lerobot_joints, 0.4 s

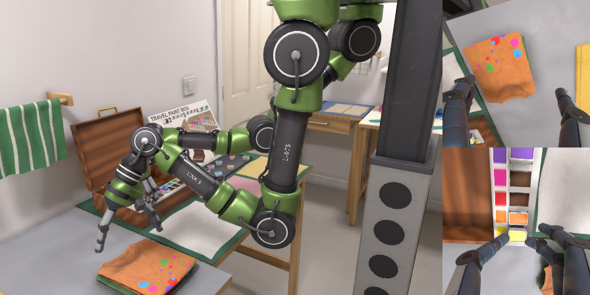R joints -39 38 59 -23 -63 -144, 621 174 91, 0 0 -100, -99 -13 0, 35, tips 0 -20 145, 12 44 147, -12 21 147. L joints 20 -1 127 -30 -97 -141, 417 400 157, 0 0 -100, 34 94 0, 126, tips 0 75 145, 12 -74 147, -12 -74 147. Torso joints 643. Base. Camera -167 873 640, 52 -78 -34, -84 -54 -2
{"right_j1.pos": -39.4, "right_j2.pos": 38.0, "right_j3.pos": 58.8, "right_j4.pos": -22.6, "right_j5.pos": -63.0, "right_j6.pos": -143.8, "right_grip.pos": 28, "right_thumb_x.pos": 0.0, "right_thumb_y.pos": -19.5, "right_thumb_z.pos": 144.8, "right_index_x.pos": 11.5, "right_index_y.pos": 44.3, "right_index_z.pos": 147.1, "right_middle_x.pos": -11.5, "right_middle_y.pos": 20.8, "right_middle_z.pos": 146.7, "left_j1.pos": 20.0, "left_j2.pos": -0.9, "left_j3.pos": 127.3, "left_j4.pos": -29.5, "left_j5.pos": -96.9, "left_j6.pos": -141.5, "left_grip.pos": 100, "left_thumb_x.pos": 0.0, "left_thumb_y.pos": 75.2, "left_thumb_z.pos": 145.4, "left_index_x.pos": 11.5, "left_index_y.pos": -74.1, "left_index_z.pos": 146.5, "left_middle_x.pos": -11.5, "left_middle_y.pos": -74.1, "left_middle_z.pos": 146.5, "t1.pos": 643.0, "forward.pos": 0.0, "left.pos": 0.0, "turn_left.pos": 0.0}

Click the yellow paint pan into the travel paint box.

{"right_j1.pos": -39.3, "right_j2.pos": 37.8, "right_j3.pos": 58.8, "right_j4.pos": -22.3, "right_j5.pos": -62.6, "right_j6.pos": -144.3, "right_grip.pos": 16, "right_thumb_x.pos": 0.0, "right_thumb_y.pos": -8.8, "right_thumb_z.pos": 140.7, "right_index_x.pos": 11.5, "right_index_y.pos": 44.7, "right_index_z.pos": 147.1, "right_middle_x.pos": -11.5, "right_middle_y.pos": 3.7, "right_middle_z.pos": 140.6, "left_j1.pos": 19.9, "left_j2.pos": -0.9, "left_j3.pos": 127.3, "left_j4.pos": -29.5, "left_j5.pos": -96.9, "left_j6.pos": -141.5, "left_grip.pos": 100, "left_thumb_x.pos": 0.0, "left_thumb_y.pos": 75.2, "left_thumb_z.pos": 145.4, "left_index_x.pos": 11.5, "left_index_y.pos": -74.1, "left_index_z.pos": 146.5, "left_middle_x.pos": -11.5, "left_middle_y.pos": -74.1, "left_middle_z.pos": 146.5, "t1.pos": 643.0, "forward.pos": 0.0, "left.pos": 0.0, "turn_left.pos": 0.0}
